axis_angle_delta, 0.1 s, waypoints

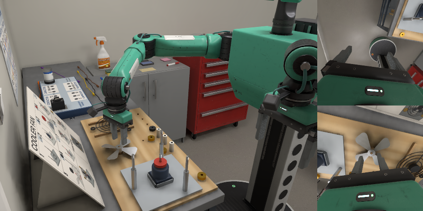R 679 -110 81, -1 0 -100, 37 -93 -1, 43. L 436 356 264, 0 0 -100, 0 -100 0, 110. Base. Camera 904 649 605, -41 -80 -44, -89 45 1

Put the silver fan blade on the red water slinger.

right position: 0.3 -0.8 -0.6; rotation: -0.22 -0.51 0.83 0.3
left position: 0.0 0.0 0.0; rotation: 0.63 -0.77 0.09 0.1
base: 0.0 0.0 0.0
